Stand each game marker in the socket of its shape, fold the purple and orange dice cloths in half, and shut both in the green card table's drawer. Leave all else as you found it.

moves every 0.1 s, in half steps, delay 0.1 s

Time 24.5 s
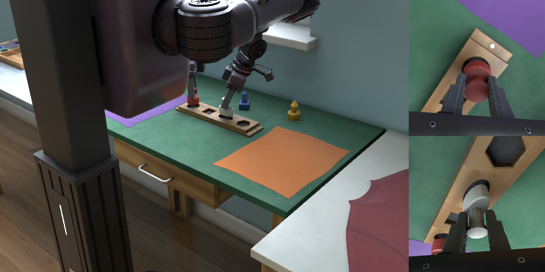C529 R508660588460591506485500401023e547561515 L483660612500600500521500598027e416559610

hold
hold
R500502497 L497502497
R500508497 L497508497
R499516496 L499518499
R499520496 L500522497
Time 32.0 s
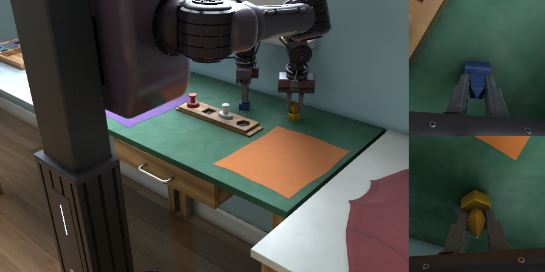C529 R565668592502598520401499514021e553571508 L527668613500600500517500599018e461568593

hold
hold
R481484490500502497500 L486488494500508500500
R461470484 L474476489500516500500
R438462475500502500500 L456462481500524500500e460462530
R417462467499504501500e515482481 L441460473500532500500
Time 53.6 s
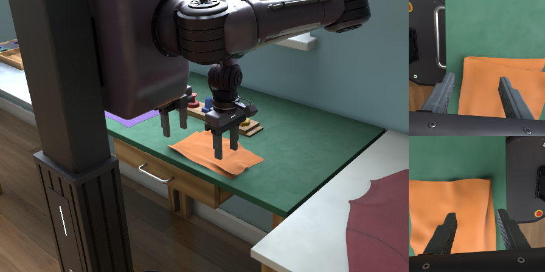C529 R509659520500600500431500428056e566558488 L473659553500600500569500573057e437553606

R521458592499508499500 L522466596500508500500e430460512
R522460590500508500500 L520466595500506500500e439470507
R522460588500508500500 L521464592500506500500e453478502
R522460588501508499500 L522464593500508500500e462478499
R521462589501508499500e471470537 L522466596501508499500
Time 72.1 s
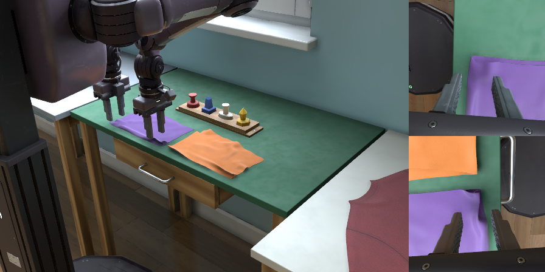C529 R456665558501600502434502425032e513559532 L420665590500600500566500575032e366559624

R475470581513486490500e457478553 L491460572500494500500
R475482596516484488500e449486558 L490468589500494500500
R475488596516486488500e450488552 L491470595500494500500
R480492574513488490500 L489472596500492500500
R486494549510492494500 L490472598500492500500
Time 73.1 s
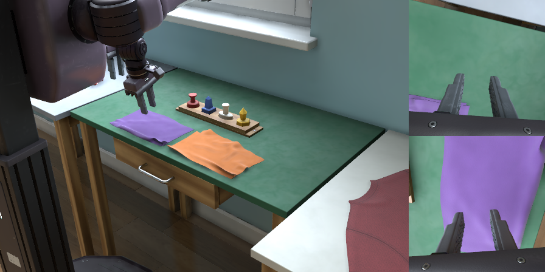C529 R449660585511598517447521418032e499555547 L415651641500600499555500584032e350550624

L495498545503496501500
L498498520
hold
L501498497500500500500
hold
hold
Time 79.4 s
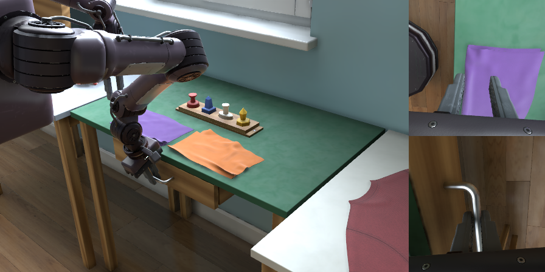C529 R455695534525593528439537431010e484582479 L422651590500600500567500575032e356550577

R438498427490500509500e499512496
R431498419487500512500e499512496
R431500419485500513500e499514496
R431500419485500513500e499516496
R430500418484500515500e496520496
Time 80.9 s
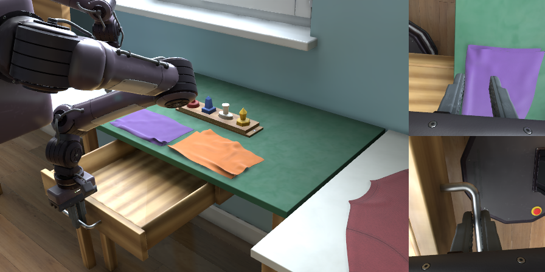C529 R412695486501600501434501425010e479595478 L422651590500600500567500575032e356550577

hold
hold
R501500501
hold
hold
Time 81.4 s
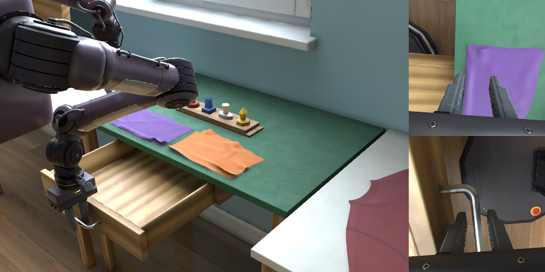C529 R412695485500600500433500425026e479595477 L422651590500600500567500575032e356550577

hold
R500482500
R500462500
R500440500
R504426502500500500506e513456512
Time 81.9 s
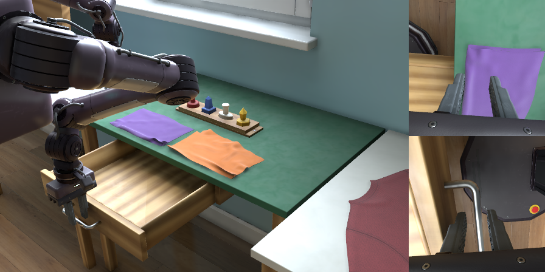C529 R412687486500600500433500426026e480592478 L422651590500600500567500575032e356550577

R514428519e516430521
R529438541e516424515
R539450562e526436499
R547458571e525450489
R549462574e516436497
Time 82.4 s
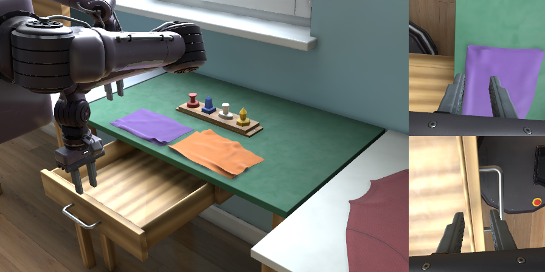C529 R420671499500600500433500426032e486575480 L422651590500600500567500575032e356550577

R549464574e510438499
R550472578e507458496
R552478580
R553484578
R553490578
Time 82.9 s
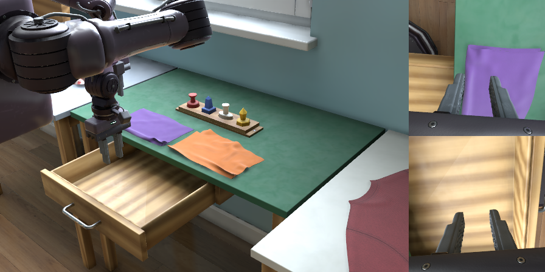C529 R435664521500600500433500425032e487564480 L422651590500600500567500575032e356550577

R552492580
R553490581e482488519
R554488583e476486524
R554488583
R552490580
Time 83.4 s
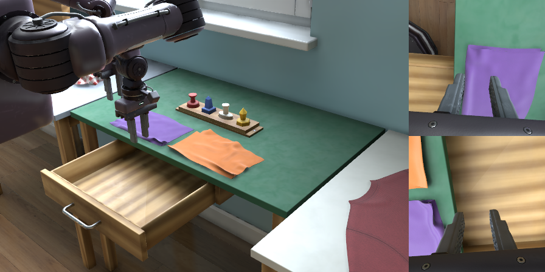C529 R452661547500600499433500425032e481561485 L422651590500600500567500575032e356550577

R548492572
R538492558
R526494538
R512496516
hold
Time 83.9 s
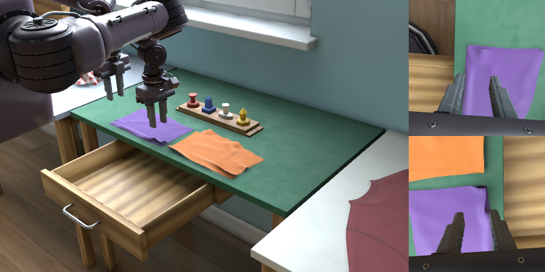C529 R459660559500600500433500425032e473562491 L422651590500600500567500575032e356550577

R502498496
hold
hold
hold
R496514493501500499500 L498522494501500499500
R494532490503498497500 L495548491503500497500
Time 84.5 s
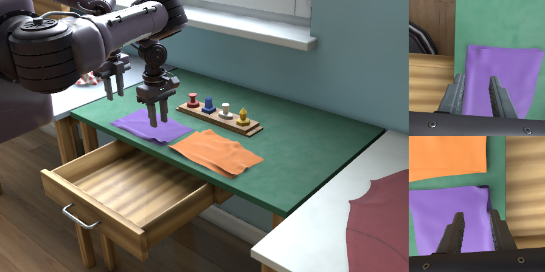C529 R459660559500600500433500425032e474563491 L422652590500600500567500575032e356551577

R491546487504498496500 L494570490503498497500
R491550487504498496500 L494578490504498496500
R494542490 L495568491
R496528493503500500500 L496550493503500497500
R499518496 L499532493
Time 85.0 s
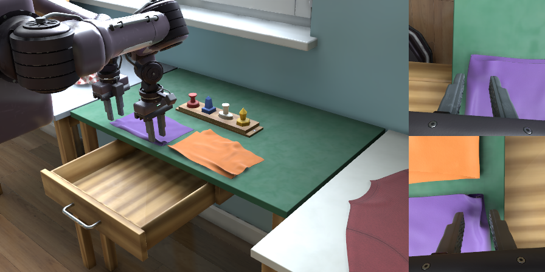C529 R457672557503600503435504424032e474569491 L421670588503600503566496575032e357561578

R499512496 L500518497
R500504497 L500508497
hold
hold
R500502497500500500468 L499500499500500500468
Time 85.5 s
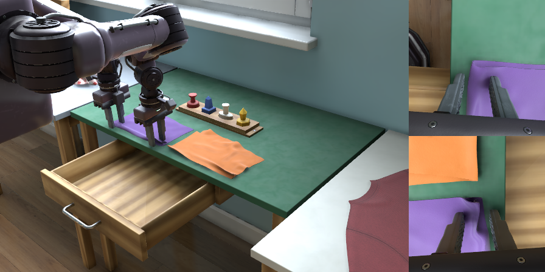C529 R457674556503600504434505425032e474570491 L421674588503600504566495575032e357562578

hold
hold
hold
hold
hold
hold
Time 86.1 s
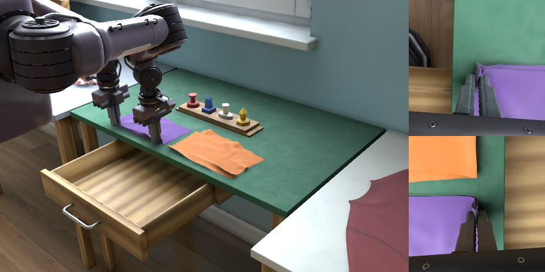C529 R456674557503600504435505425003e474570491 L420674588503600503566495575003e357562578

hold
hold
hold
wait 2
R505490493497500500500e494488505 L501488499499500501500e507488496
R503472492496500501500 L500470497
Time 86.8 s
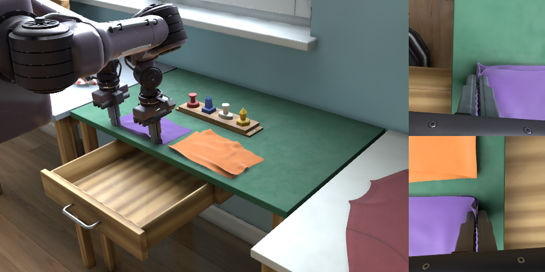C529 R457673557502600504435504425002e474569491 L420673588503600503566496575002e358561578

R498446489494500502500 L498446494497500503500
R491424487496500504500 L492424488496500504500
R486410481 L487408482
R482404476499502501500 L481404479498500504500
R480402475e508436488 L480402478e475454493
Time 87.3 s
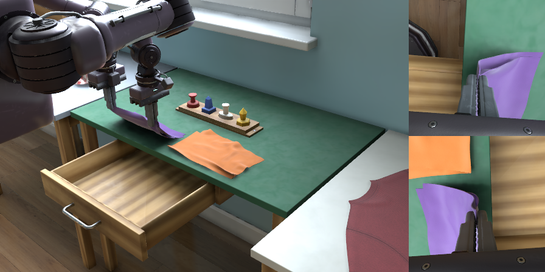C529 R454653553500600501434501425002e479557487 L418653585501600501566499575002e351551578

R482406476e499426487 L482406476e472456493
R486426481e494438490 L486426481500502500500e478468493
R490452485e492456494 L491452487
R495478491e492478499 L496476493
hold
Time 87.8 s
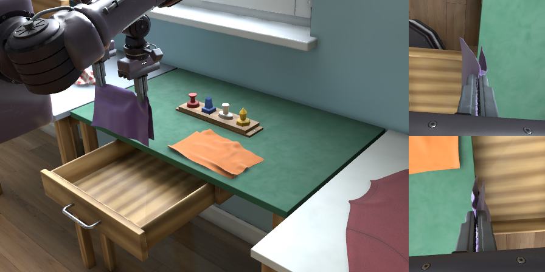C529 R450636549500600500434500425002e478542484 L414636581500600500567500575002e344543576

hold
R500498497500500500500
hold
hold
hold
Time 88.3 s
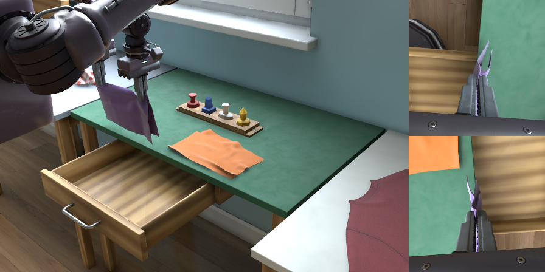C529 R450636549500600500434500425002e478542484 L414636581500600500567500575002e344543576

hold
hold
hold
hold
hold
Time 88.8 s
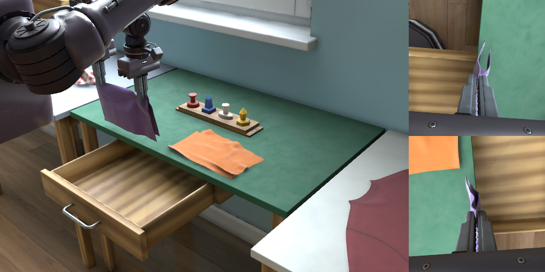C529 R450636549500600500434500425002e478542484 L415636581500600500567500575002e344543576

hold
hold
hold
hold
hold
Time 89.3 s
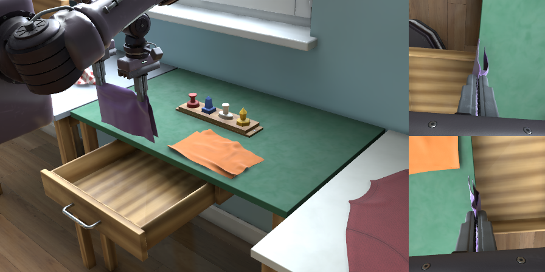C529 R450636549500600500434500425002e478542484 L415636581500600500567500575002e344543576

hold
hold
hold
hold
hold
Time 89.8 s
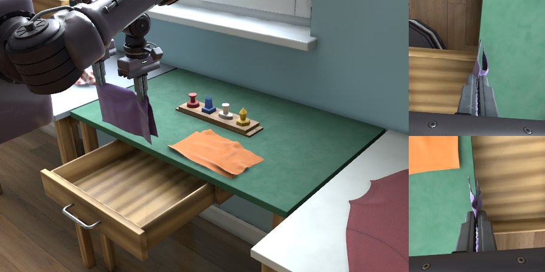C529 R450636549500600500434500425002e478542484 L415636581500600500567500575002e344543576

hold
hold
hold
hold
hold
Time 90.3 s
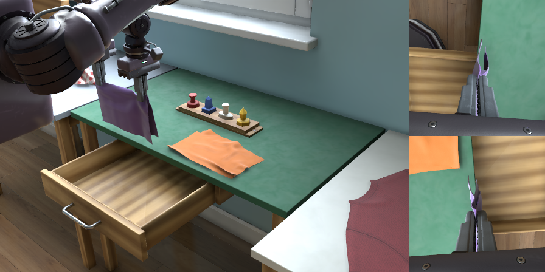C529 R450636549500600500434500425002e478542484 L415636581500600500567500575002e344543576

hold
hold
hold
hold
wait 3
R513504481 L511504482
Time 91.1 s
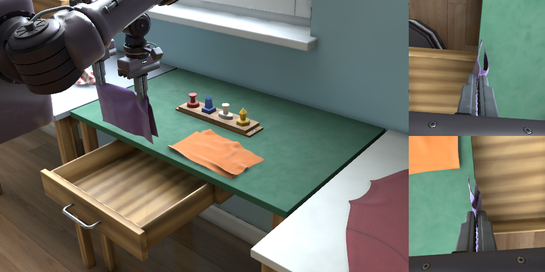C529 R451636549500600500434500425002e478542484 L415636581500600500567500575002e344543576

R525510462 L524510463
R541518440 L541518440
R550526424 L550524424
R552534422e550512445 L552532422
R545542431e540512451 L544542432
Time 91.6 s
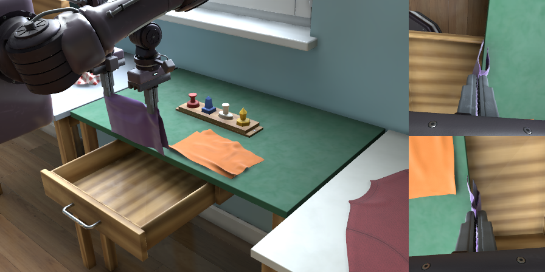C529 R461642533500600500434500425002e491544471 L426642565500600501567500575002e358546576

R527562455 L527564455
R508582479 L510582478e541542498
R497588487 L495588488e528540499
R485582484 L484584485
R475572472500500500500 L473572473
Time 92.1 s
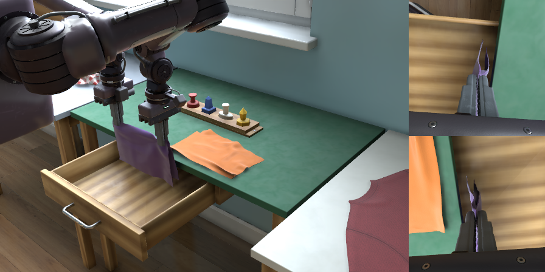C529 R464664526500600500434500425002e494555470 L428664558500600500567500575002e367556576

R467562460 L466560461
R460558452 L462556454
R456558451e495536507 L456558451
R456556451e492534509 L455558449
R455556449 L455556449
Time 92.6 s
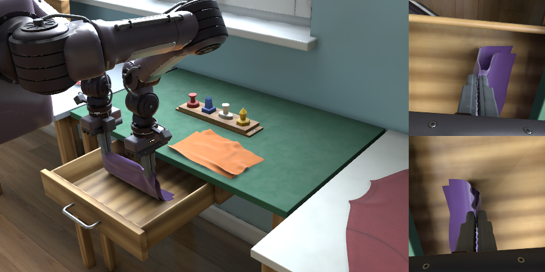C529 R453681513500600500434500425002e494565472 L417681545500600500567500575002e366567576

R454556448 L455556449
R456556448e496556496 L456556448e488558495
R463550455e497560487 L462550454e488554495
R470540463500500500532 L468540464500500500532e496538493
R479528476 L479528476e495528494
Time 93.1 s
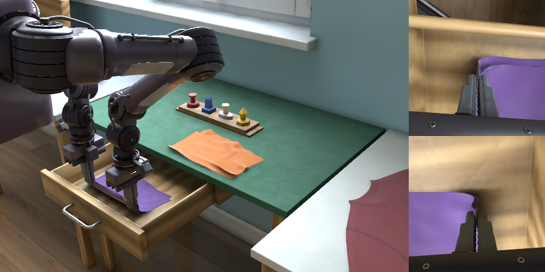C529 R442695501500600500434500425002e492580471 L406695533500600500567500575002e364580575

R488516487 L488516487e490524495
R495506494 L495506494
hold
hold
hold
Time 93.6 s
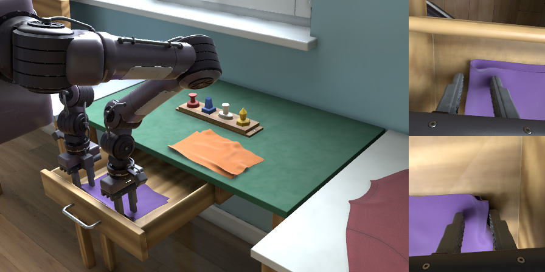C529 R440698499500600500434500425034e491582471 L405698531500600500567500575034e363583574

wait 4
L499500501
hold
hold
hold
R499488496 L500488497
R499474496500500500497 L499472496500500500497
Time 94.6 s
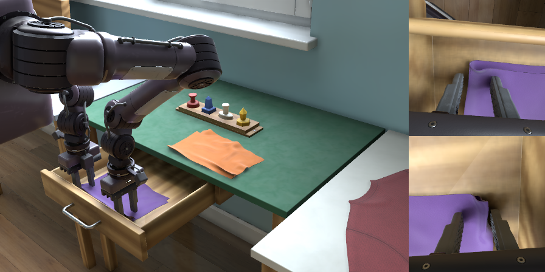C529 R440697499500600500434500425034e492581471 L404697531500600500567500575034e363583575

R500452497 L500450497
R507432499 L507432499
R518418503 L520418501e507454507
R531414505500500500500 L532414503e517452504
R549424507 L548424509e523458501
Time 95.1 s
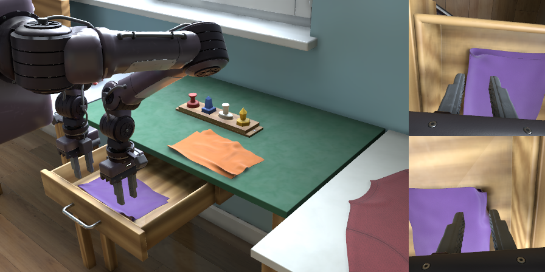C529 R443680500500600500434500425031e497569466 L407680532501600500567500575031e362572577

R563440511 L562440512e537468494
R577456515 L577456515e552472489
R588466518 L588466518e556482485
R595472520 L594470521e558488481
R595472520 L592472520e562488477
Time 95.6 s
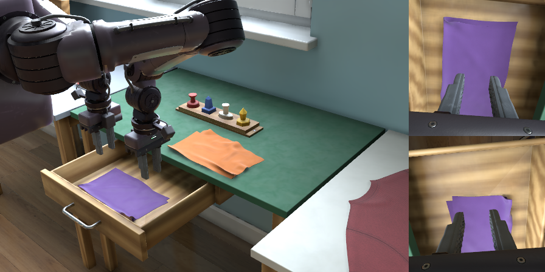C529 R464666504500600500434500425031e503558453 L428666536500600500567500575031e375565574

R592476520e507478472 L592476520
R591480518e506482479 L589480520
R594486519e504492486 L592486520
R594492519e500494497 L594490521
R592492520 L591490521
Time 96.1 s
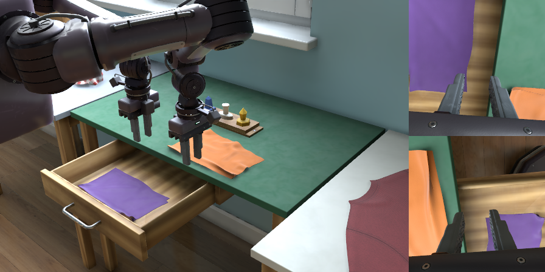C529 R494661510500600500434499425031e504554447 L457661543499600500567500575031e393563564

R587490520 L587492520
R566492514 L566494514
R543494510 L543494510
R521496506 L519496507
hold
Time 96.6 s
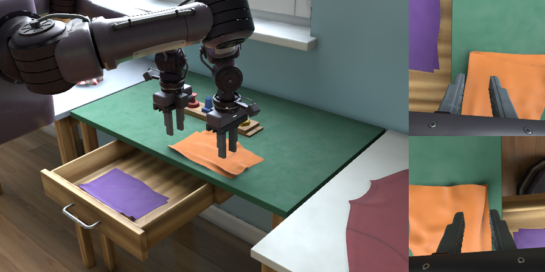C529 R510660513500600500434500425031e504553448 L474660546500600500567500575031e405564553

hold
hold
hold
hold
L494498500
R494498500
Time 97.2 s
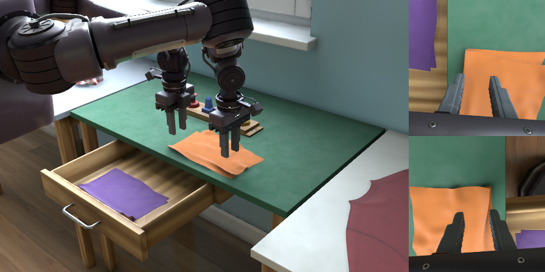C529 R510660513500600500434500425031e504553449 L474660546500600500567500575031e404564553

L496498501
hold
hold
hold
R495512497501500499500 L493514495501500499500
R492530491503502497500 L491532492503502497500
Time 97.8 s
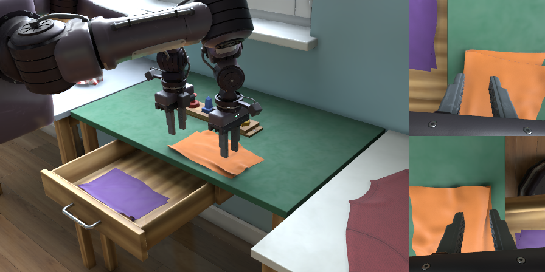C529 R510661513500600500434500425031e504554448 L473661546500600501567499575031e404565554

R488544487504504496500 L489546491504502496500
R487550485504502496500 L491550490504502496500
R491542490503502497500e500520506 L493542493503502497500
R493528495 L495528497
R497516500501500499500 L497518500
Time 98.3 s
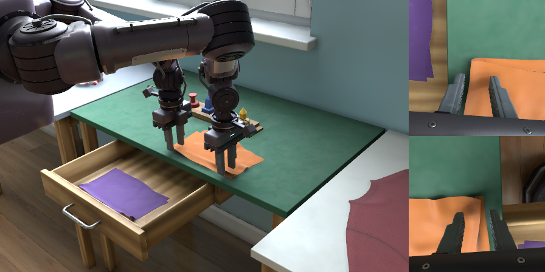C529 R508673510503600503432504427031e505559448 L472673544502600504568496573031e404571553

R497510500e501516501 L496512498
R499504499
hold
hold
R499502499500500500469 L497500500500500500469
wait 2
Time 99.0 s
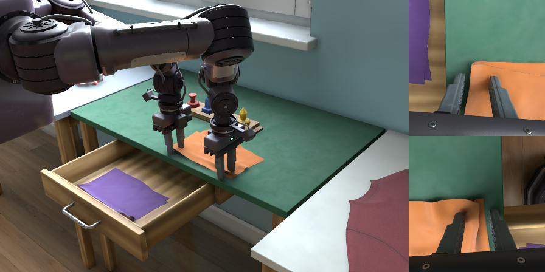C529 R508674511503600504432505427031e505561447 L472674544503600504568495573031e404572553

hold
hold
hold
R499502499
hold
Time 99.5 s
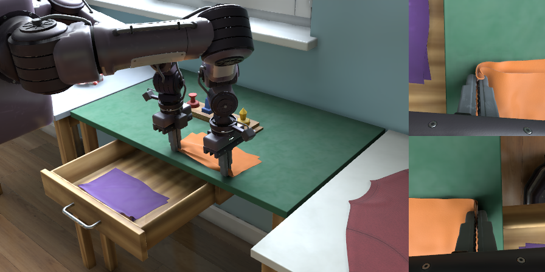C529 R507674510503600504432505427002e505561447 L472674544503600504568495573003e404572553

hold
hold
R499488499497500500500 L495490497499500501500
R497472497496500501500 L493472495497500503500
R495446494496500504500 L490446495496500504500
R489422491496500504500 L486424491496498504500
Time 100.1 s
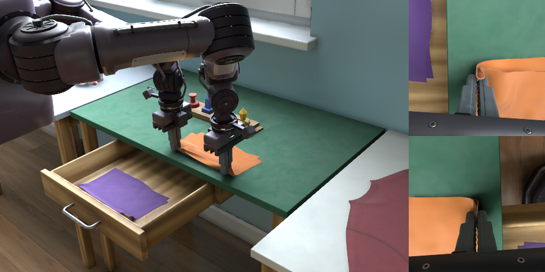C529 R507670510502600502432503427002e505558446 L472670543502600502568497573003e403569554

R484408485 L481410485497498503500e491440514
R481404479499498501500e499454472 L479404479e490424509
R480402478499498501500e498452470 L476402476499498501500e487418503
R480406478e496458471 L477406477e487422498
R483428483497498500500 L480428483e489436494
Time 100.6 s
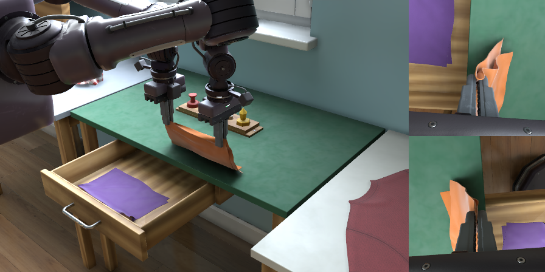C529 R503645505500600501433501426002e505546435 L467645538501600501567499574003e399548557

R489452491 L485452489e493460493
R493476495 L492476497
L497492500500498500500
hold
hold
